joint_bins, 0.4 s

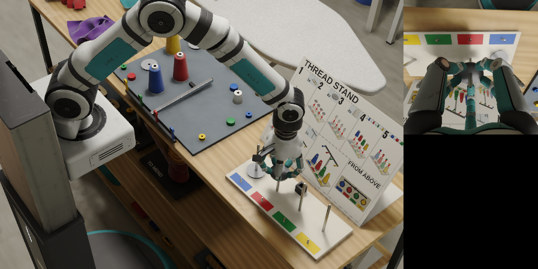R joints 41 37 101 0 42 -79, 469 -355 952, -1 0 -100, 79 61 0, 41, tips 0 -27 146, 27 -9 146, 17 23 146, -18 25 146, -28 -9 146. Torso joints 751. Base. Camera -341 -1071 2259, 41 54 -74, 80 -60 0

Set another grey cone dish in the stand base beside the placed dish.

128 147 126 128 111 128 43 128 128 128 128 128 128 128 128 128 128 128 128 128 128 128 128 128 128 128
